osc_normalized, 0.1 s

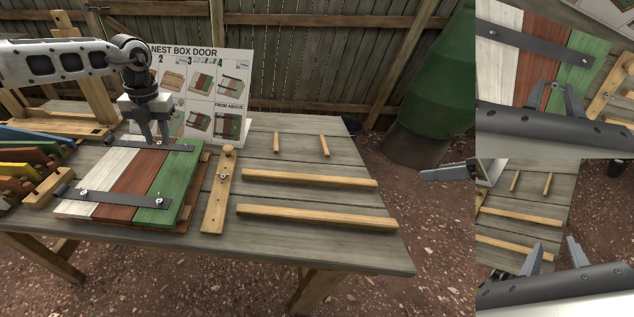R 459 -295 161, 53 31 -79, 50 -86 -1, 44. L 503 314 110, -1 0 -100, 16 -99 0, 34. Base. Head 12 42. Camera 122 18 434, 73 16 -67, 21 -98 0

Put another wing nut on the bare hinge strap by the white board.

[0.000, 0.000, 0.000, 0.000, 0.000, 0.000, 0.19, 0.019, 0.081, -0.003, 0.015, -0.008, 0.257, 0.56, 0.000, 0.000, 0.000, 0.000, 0.000]
